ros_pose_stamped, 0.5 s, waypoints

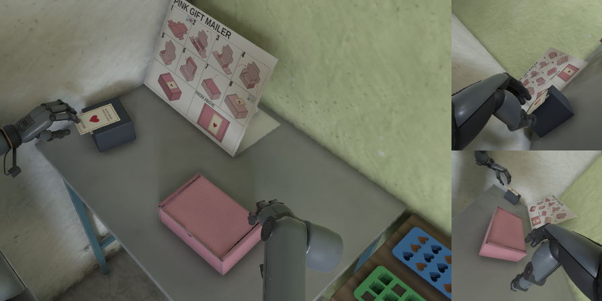R 553 -178 137, 6 16 -99, 34 93 17, 83, tips 17 -3 124, 28 96 125, 6 97 125, -17 96 121. L 433 445 93, 76 4 -65, -64 14 -75, 31, tips 17 -23 124, 26 -71 125, 6 -71 125, -15 -71 121. Base. Camera 137 -507 1024, 44 49 -75, 74 -68 0
right_pose: {position: {x: 0.5529, y: -0.1777, z: 0.1370}, orientation: {x: 0.173, y: 0.981, z: 0.083, w: 0.014}}
right_gripper: {position: 0.0835}
right_thumb: {thumb_x: 0.0167, thumb_y: -0.0033, thumb_z: 0.1237}
right_index: {index_x: 0.0281, index_y: 0.0965, index_z: 0.1250}
right_middle: {middle_x: 0.0056, middle_y: 0.0969, middle_z: 0.1248}
right_ring: {ring_x: -0.0170, ring_y: 0.0963, ring_z: 0.1213}
left_pose: {position: {x: 0.4325, y: 0.4446, z: 0.0931}, orientation: {x: -0.601, y: 0.679, z: -0.263, w: 0.329}}
left_gripper: {position: 0.0314}
left_thumb: {thumb_x: 0.0166, thumb_y: -0.0227, thumb_z: 0.1238}
left_index: {index_x: 0.0257, index_y: -0.0707, index_z: 0.1247}
left_middle: {middle_x: 0.0056, middle_y: -0.0705, middle_z: 0.1248}
left_ring: {ring_x: -0.0147, ring_y: -0.0707, ring_z: 0.1210}
base: {forward: 0.0000, left: 0.0000, turn_left: 0.000}

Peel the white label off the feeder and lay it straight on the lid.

right_pose: {position: {x: 0.5536, y: -0.1780, z: 0.1367}, orientation: {x: 0.177, y: 0.981, z: 0.083, w: 0.012}}
right_gripper: {position: 0.0834}
right_thumb: {thumb_x: 0.0169, thumb_y: -0.0027, thumb_z: 0.1236}
right_index: {index_x: 0.0276, index_y: 0.0958, index_z: 0.1247}
right_middle: {middle_x: 0.0056, middle_y: 0.0971, middle_z: 0.1248}
right_ring: {ring_x: -0.0167, ring_y: 0.0962, ring_z: 0.1212}
left_pose: {position: {x: 0.4569, y: 0.4386, z: 0.0848}, orientation: {x: -0.598, y: 0.677, z: -0.269, w: 0.335}}
left_gripper: {position: 0.0310}
left_thumb: {thumb_x: 0.0165, thumb_y: -0.0228, thumb_z: 0.1240}
left_index: {index_x: 0.0258, index_y: -0.0704, index_z: 0.1252}
left_ring: {ring_x: -0.0151, ring_y: -0.0707, ring_z: 0.1211}
base: {forward: 0.0000, left: 0.0000, turn_left: -0.001}
